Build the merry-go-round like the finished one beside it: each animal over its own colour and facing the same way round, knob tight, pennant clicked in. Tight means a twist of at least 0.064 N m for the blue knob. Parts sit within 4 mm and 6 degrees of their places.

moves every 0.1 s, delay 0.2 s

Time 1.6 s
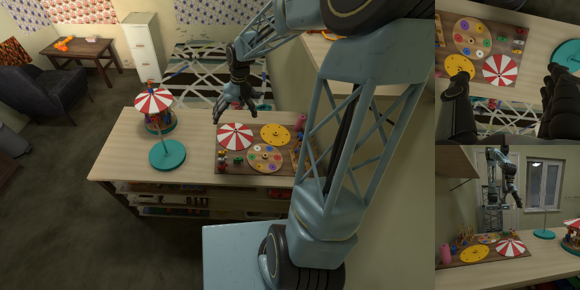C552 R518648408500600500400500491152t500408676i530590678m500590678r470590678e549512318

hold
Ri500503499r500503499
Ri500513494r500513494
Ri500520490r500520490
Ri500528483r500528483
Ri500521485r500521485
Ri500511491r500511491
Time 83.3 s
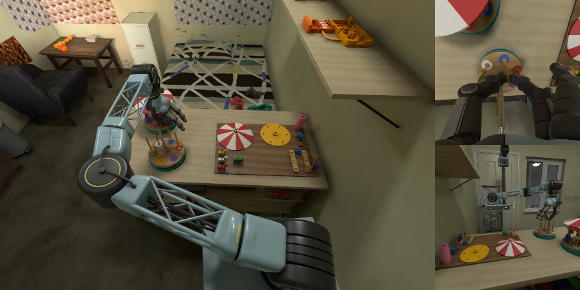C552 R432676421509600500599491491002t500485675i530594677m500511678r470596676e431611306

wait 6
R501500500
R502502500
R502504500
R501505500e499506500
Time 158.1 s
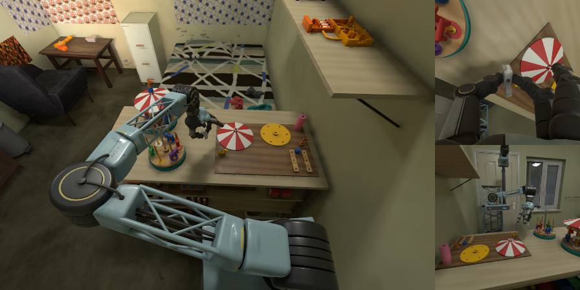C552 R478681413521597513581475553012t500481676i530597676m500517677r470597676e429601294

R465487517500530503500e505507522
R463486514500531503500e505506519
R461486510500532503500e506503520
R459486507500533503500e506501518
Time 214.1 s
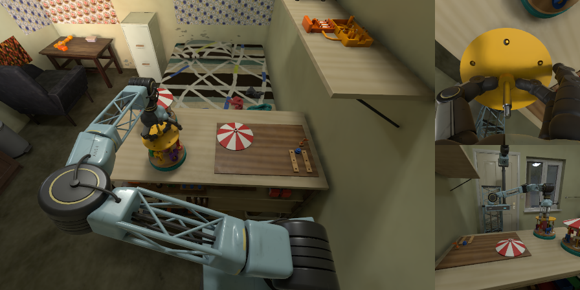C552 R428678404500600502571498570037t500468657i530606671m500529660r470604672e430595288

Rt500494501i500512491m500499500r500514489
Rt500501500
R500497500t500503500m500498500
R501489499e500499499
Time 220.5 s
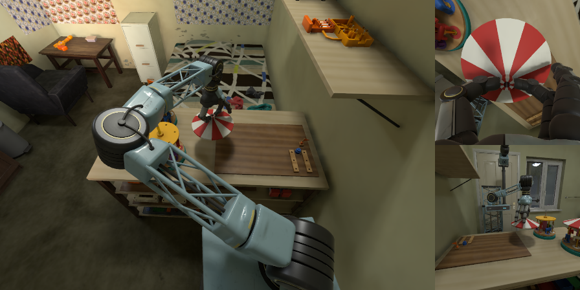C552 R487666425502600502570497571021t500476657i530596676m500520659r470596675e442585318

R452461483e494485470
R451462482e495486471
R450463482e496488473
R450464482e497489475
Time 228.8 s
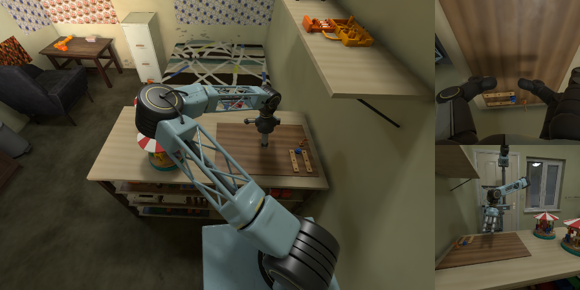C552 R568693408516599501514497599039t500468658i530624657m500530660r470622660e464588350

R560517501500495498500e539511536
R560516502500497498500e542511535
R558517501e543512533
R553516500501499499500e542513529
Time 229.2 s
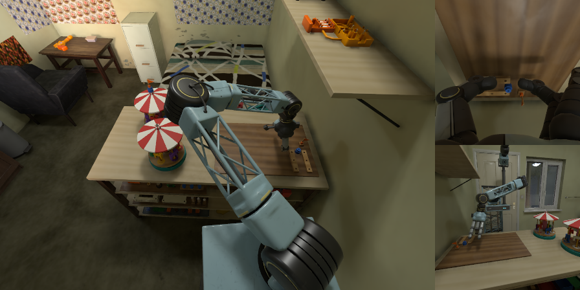C552 R593701409519598502505497600039t500468658i530624657m500530660r470622660e481592366

R545516501e536511523
R533515501e528511517
R523515500e520511512
R512512500
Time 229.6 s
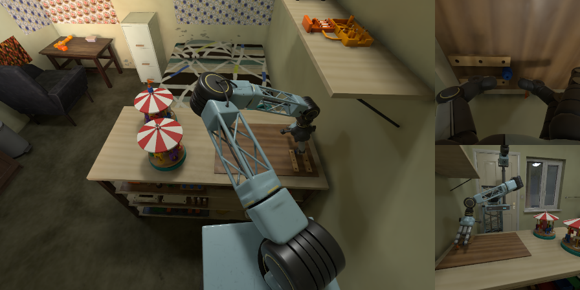C552 R613708410519598502504497600039t500468658i530624657m500530660r470622660e497597377

R505508500
R501504500
R500503500
hold
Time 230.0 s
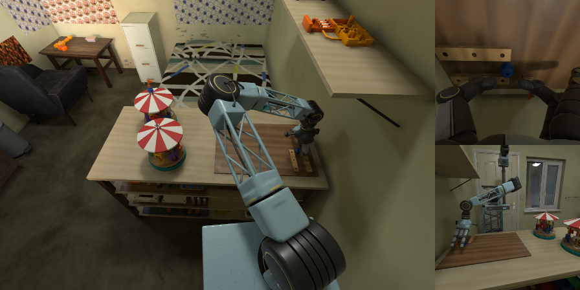C552 R616712410519598503504496600039t500468658i530624657m500530660r470622660e500600379

hold
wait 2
R499507501
R498514501
R498517501e501512503
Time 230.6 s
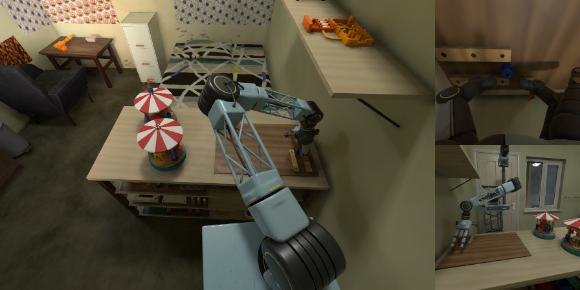C552 R616712410519598503504496600039t500468658i530624657m500530660r470622660e500600379

R499516501t500502500m500498500r500503497e501512503
R500512501t500505500m500495500e501508502
R500508500t500505500m500495500e500505501
Rt500504500m500495500
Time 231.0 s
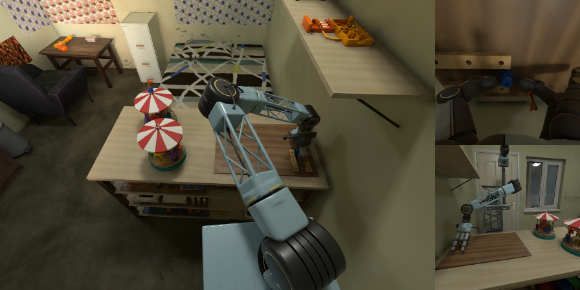C552 R615720410519598503504496600037t500469658i530624657m500529660r470621660e501605380

R500501500t500503500m500495500
Rm500495500
Rt500498500m500499500
Rt500501499i500498501m500496498r500503497
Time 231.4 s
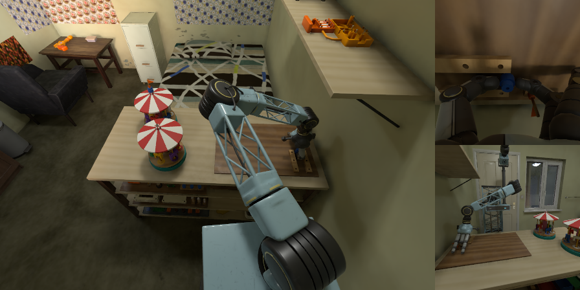C552 R615721410519598503504496600027t500473658i530624657m500524661r470621661e501605380

Rt500504497i500493506m500492495r500499501
Rt500507496i500493506m500489494r500495504
R500498500t500506497i500492506r500493506
R499490500t500507498i500492506m500489496r500492506
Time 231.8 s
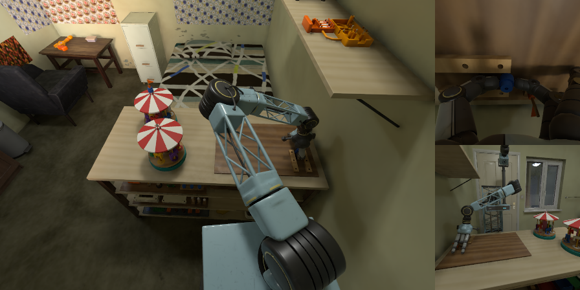C552 R615721410519598503504496600025t500473657i530619662m500521659r470618663e501605380

R496480500i500492506r500493505
R484470499i500492505e482481488
R470465499i500492505r500499501e470479481
R456466498i500492505e458479473
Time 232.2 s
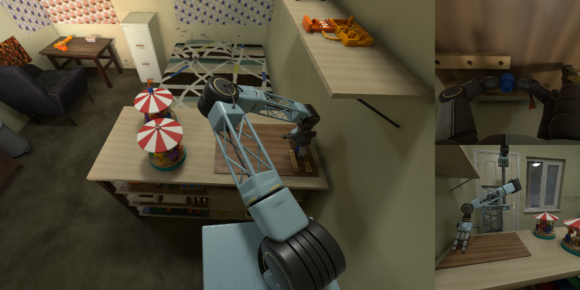C552 R612713410519598503504496600024t500474657i530610669m500521659r470607671e497600377

R447470498i500492505e454480468
R442475498e453483464
R440478499e454485462
R440480499500498500500e456488460
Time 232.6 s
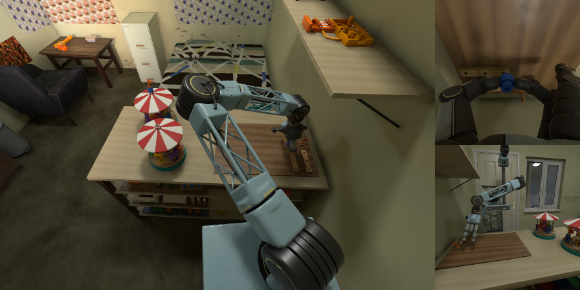C552 R591700409520598504504495600024t500474657i530600674m500521659r470608670e479591364

R440480499500495501500e459486458
R440480498499490501500e463485456
R440480498499485500500e467482454
R440480498499479500500e471478452
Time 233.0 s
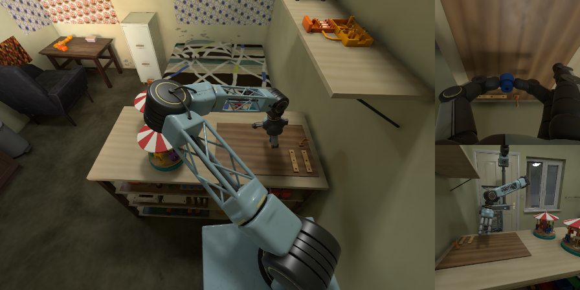C552 R566691408519598505497495600024t500474657i530599675m500521659r470608670e461585346

R441480497499476500500e476477452
R441480498500474501500e480477452
R441480498500474501500e484477453
R441480498500474500500e488477454
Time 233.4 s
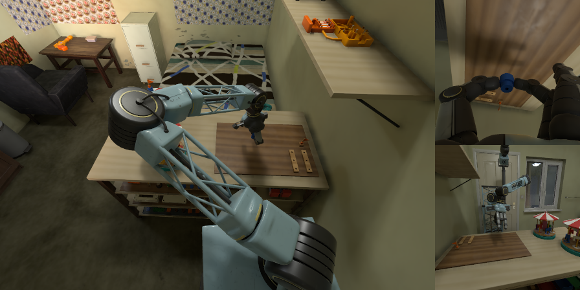C552 R540683407517598511463496593024t500474657i530599675m500521659r470608670e450576324

R441480498499474500500e491477456
R440480498499474500500e494479459
R441480498500474500500e497480461
R441480498500474501500e500480464
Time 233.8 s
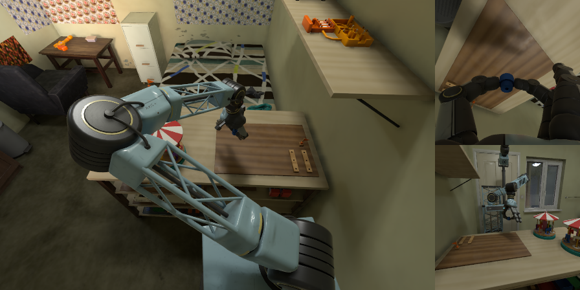C552 R514674406512598516430496572024t500474657i530599675m500521659r470608670e446567305

R441479498500474501500e502481468
R441479499500474501500e504482471
R441480499500474500500e505483475
R441480499500474500500e506484479
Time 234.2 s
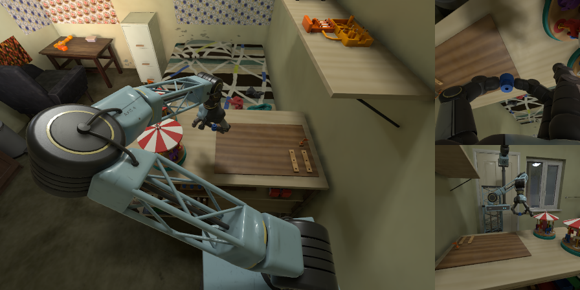C552 R489665405504598519408496540024t500474657i530599675m500521659r470608670e446559290

R441480498500474501500e507485483
R441480498500475501500e506488486
R441479499500478501500e505491489
R441481499500483501500e502496491
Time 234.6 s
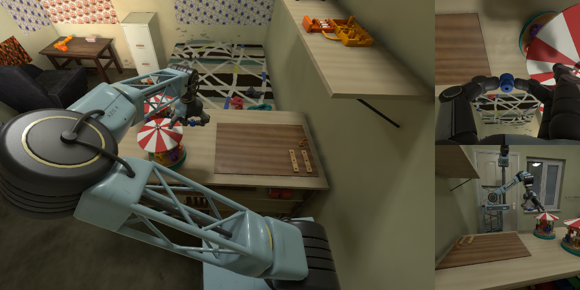C552 R463657404497598520400496502024t500474657i530599675m500521659r470608670e448553282

R442484498500487500500e498501493
R446489498500492500500e494507495
R453496499e492511497
R466507500e492512500
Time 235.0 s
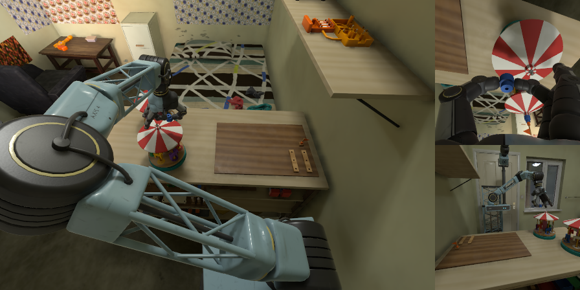C552 R438650403494598518402497482024t500474657i530599675m500521659r470608670e447554279

R478514500e493511501
R490513500e495508501
R497509500e498503501
R500505499e500500501
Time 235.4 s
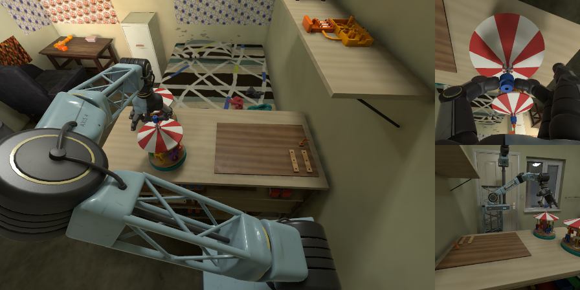C552 R428654403494598518402497482024t500474657i530599675m500521659r470608670e444559279

R501503500e500500501
R501501500500500501500
hold
hold
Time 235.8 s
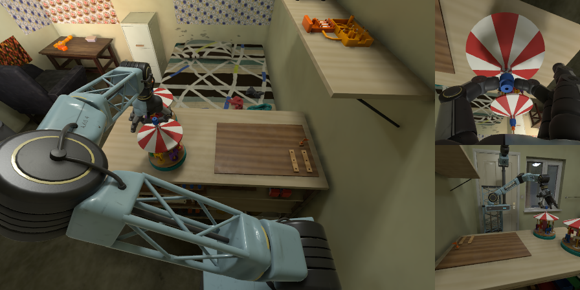C552 R427656403493598518402496482024t500474657i530599675m500521659r470608670e444559279

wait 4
R500500500
hold
hold
R500501501
R500503502500500499500
R500505502
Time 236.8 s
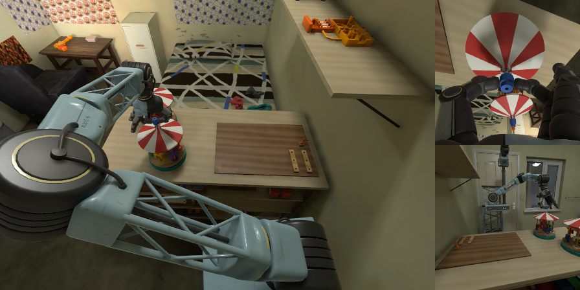C552 R427656403492598518402496482024t500474657i530599675m500521659r470608670e444559279

R500505502499500499500
R500504501
R500504501
R500504500
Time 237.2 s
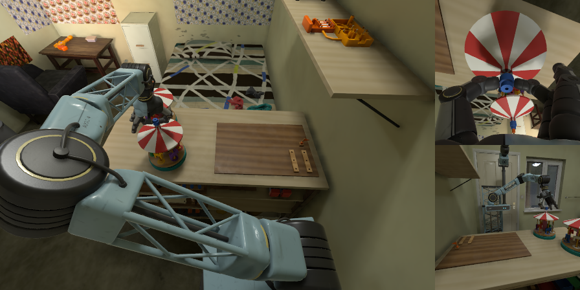C552 R427658404494598517402497482024t500474657i530599675m500521659r470608670e443560281

R500504500
R500504500e497504499
R500503499
R501503500
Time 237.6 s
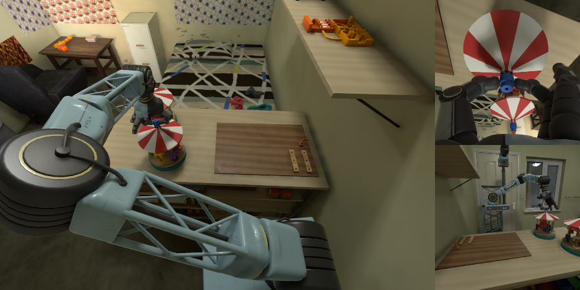C552 R427660404494598517402497482024t500474657i530599675m500521659r470608670e442562281

R500499501
R500499500
hold
hold
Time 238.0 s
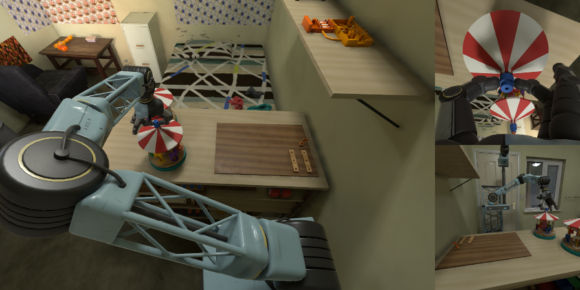C552 R427660404494598517402497482024t500474657i530599675m500521659r470608670e442562281

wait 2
R500500501498509499500t500504498m500494498
R500500501495520499500t500501500m500499500
R500501501494530500500t500499500m500499500e490520507
R500501501494537501500t500501500
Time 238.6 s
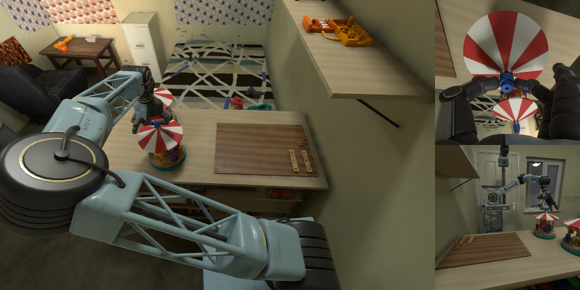C552 R427660404497599515400498496025t500473657i530599675m500522660r470608670e441564282

R499501501495540502500t500501500e490522509
R500501502495541502500
R500501500495542503500m500499499e494517511
R500501501495543504500
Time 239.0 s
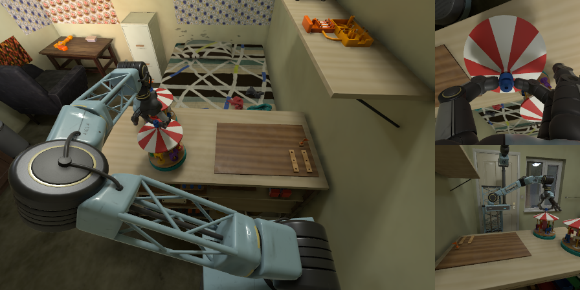C552 R427660404502600508414497551026t500472658i530599675m500522660r470608670e437573285

R501502500496543504500t500502499e496512508
R501501501498543503500e494514504
R501500500499543502500t500503499e493516500
R500500500500543501500m500498499
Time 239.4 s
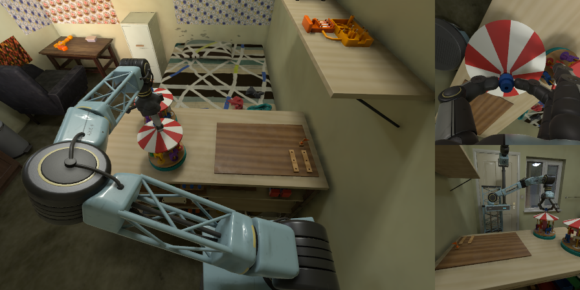C552 R428660404500600502462498592026t500472658i530599675m500522660r470608670e435579288

R501500501500542500500e495514500
R501500500500541500500t500503499
R501500500500541501500e495514500
R501500500500541501500m500497500
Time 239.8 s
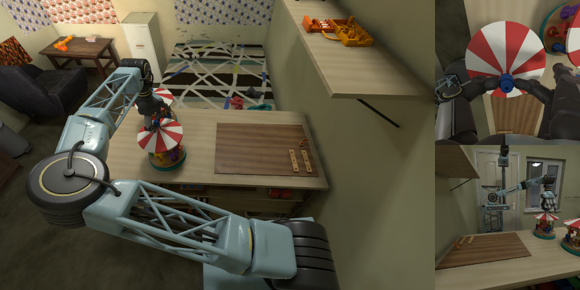C552 R428660404501600502523498597026t500473658i530599675m500522660r470608670e433584287

R501500500500541500500e495515502
R501500500499542500500t500503499m500496499
R501500500500542501500e497511502
R501500500500541501500e497512502
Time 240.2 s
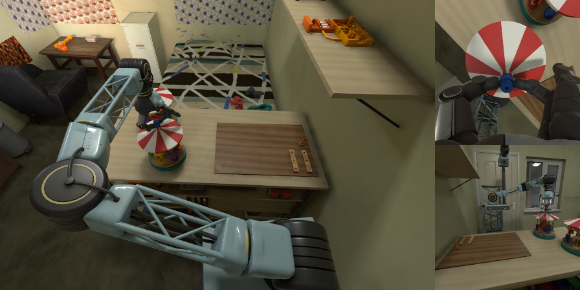C552 R428660404502600501576498565025t500473657i530599675m500522660r470608670e431590288

R501500500500541500500
R500500500500541500500e497511502
R501500499500541501500m500496498
R500500499500542501500e498509502
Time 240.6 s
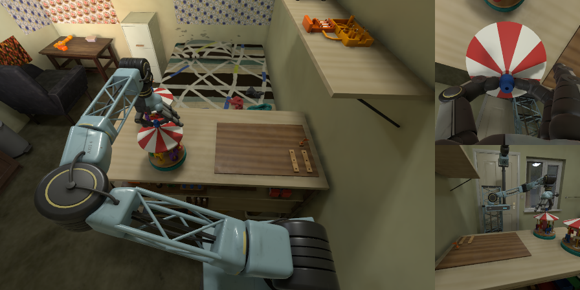C552 R428660404502600501600498510025t500473658i530599675m500522660r470608670e430595288

R501500500499542500500t500503498e498511503
R500501500499541500500
R500500500500541500500e499507502
R500499499500541501500m500495498e498510500
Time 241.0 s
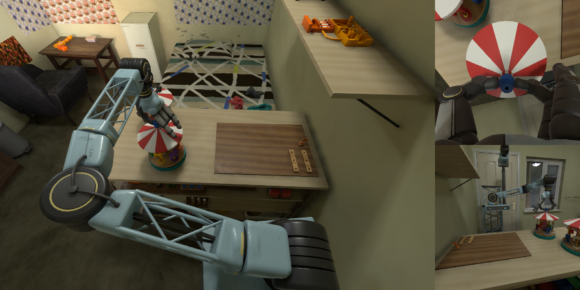C552 R428661403502600499587498450025t500474657i530599675m500522660r470608670e429599289

R500500499500541501500t500503499
R500500500500538500500t500499499m500499498e499506501
R500499499500531500500t500495500i500507496m500504498r500505497
R500500500500520500500t500494500i500514491m500505498r500509494
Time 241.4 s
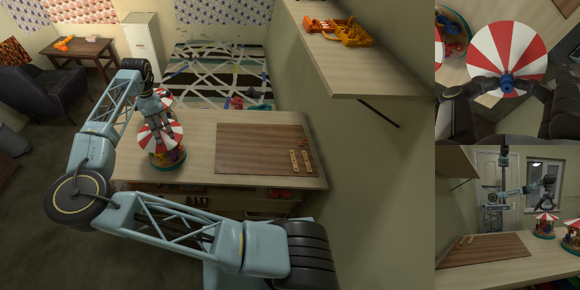C552 R428661403501600499543499410025t500473657i530599675m500522660r470608670e428602289

Rt500495501i500519487m500505500r500511491
R501500500500502500500t500498501i500517488m500504502r500510492
Rt500500501i500512491r500509493
Ri500507494
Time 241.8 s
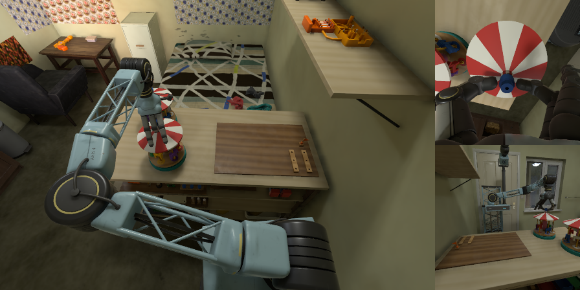C552 R428661403501600499526499403036t500468657i530617663m500528659r470619662e428602289

R500499500500494500500r500502498e500501502
R501499500500485501500i500502498r500502498
R501500500500475501500i500504496r500503497e500498500
R501500500500466500500
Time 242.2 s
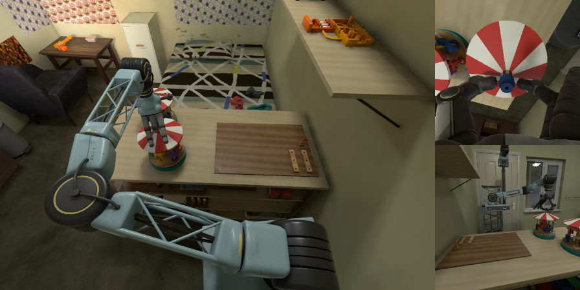C552 R428660403501600499536499407037t500468658i530621660m500528660r470622660e428601289

R501500500500460500500e501494499
R501499500500458500500r500504496
R501500500500458500500e502492499
R500500500500458500500
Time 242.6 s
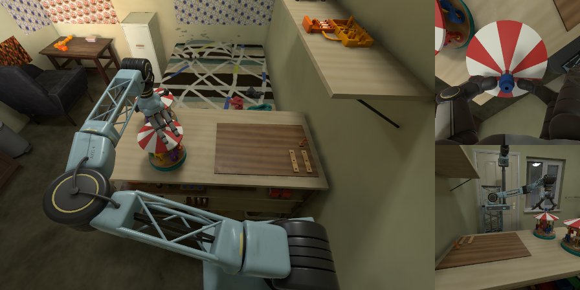C552 R428661403501600499580499440037t500468658i530622660m500529660r470622659e429599289

R501500501501458500500e501494498
R501499501501458500500
R500500500501459499500e501493498
R500499500501459500500
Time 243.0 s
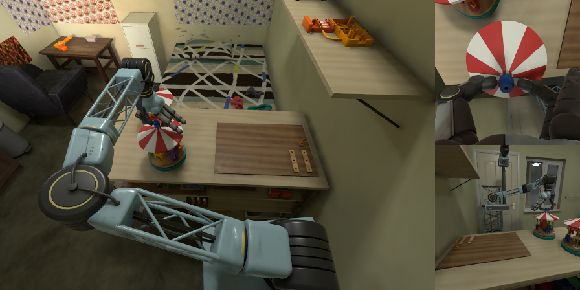C552 R428661404501600500600499498037t500468658i530622659m500529660r470622659e430595288

R500499500500458500500e503490499
R500499501500458500500
R500500501501458500500e502492499
R500499500501459500500
